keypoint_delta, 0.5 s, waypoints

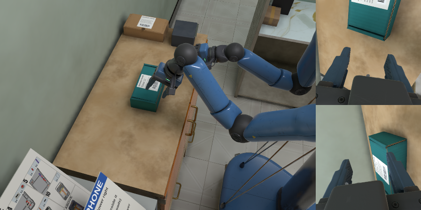R 106 912 936, -90 37 23, 36 93 -9, 60. L 1 883 737, -41 90 10, 88 43 -23, 60. Base. Camera 1040, 0 80 60, 100 -1 0

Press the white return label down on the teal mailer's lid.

done
